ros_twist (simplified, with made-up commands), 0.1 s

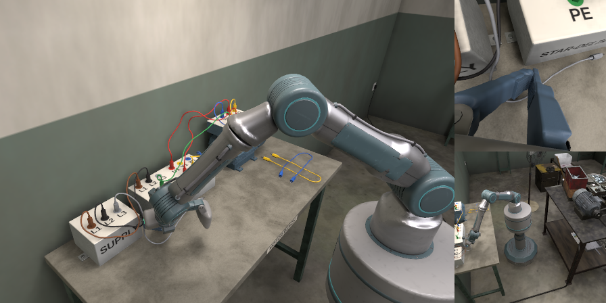R 487 510 27, 56 -12 -82, -22 -98 0, 0. Base. Camera -196 765 731, 70 -50 -52, -56 -83 4

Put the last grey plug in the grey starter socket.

twist: {linear: {x: -0.006, y: -0.004, z: -0.035}, angular: {x: 0.00, y: 0.00, z: 0.00}}
gripper: {position: 0.000}
cmd_vel: {linear: {x: 0.000, y: 0.000}, angular: {z: 0.00}}
